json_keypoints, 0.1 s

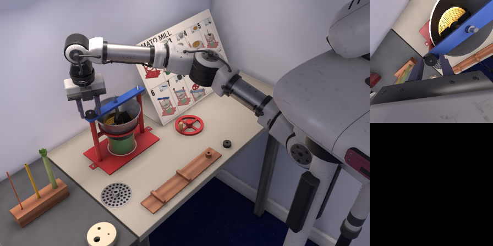R 758 402 1045, 0 0 -100, -26 -97 0, 39. Base. Camera -165 674 1802, 62 -42 -66, -56 -83 0
{"arm": {"points": [757.5, 402.3, 1165.3, 765.4, 430.9, 1045.4, 750.2, 373.9, 1045.3]}, "base": [0.0, 0.0, 0.000]}

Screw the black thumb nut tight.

{"arm": {"points": [758.0, 403.2, 1165.3, 751.2, 431.2, 1045.1, 764.5, 373.8, 1045.5]}, "base": [0.1, 0.0, 0.000]}
